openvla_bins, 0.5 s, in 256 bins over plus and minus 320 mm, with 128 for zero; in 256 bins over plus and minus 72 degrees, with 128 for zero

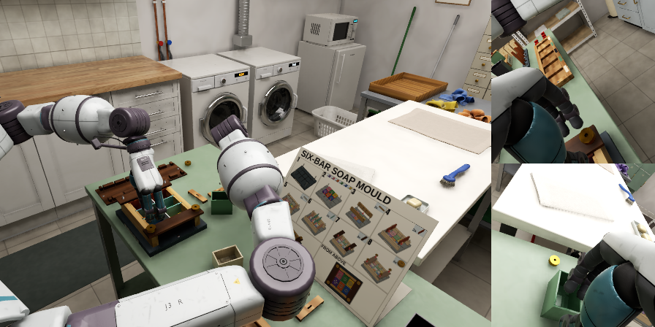R 41 79 1082, -6 86 51, 92 -15 37, 31, tips 21 32 153, 33 83 155, 9 84 154. L -271 133 919, -4 86 52, -61 -43 67, 32, tips 22 -30 153, 35 -83 154, 9 -83 154. Base. Camera 728, 4 -86 -52

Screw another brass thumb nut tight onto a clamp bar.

159 122 155 126 171 154 67 128 128 128 128 128 128 128 128 128 116 82 153 130 88 104 66 128 128 128 128 128 128 128 128 128 128 128 128
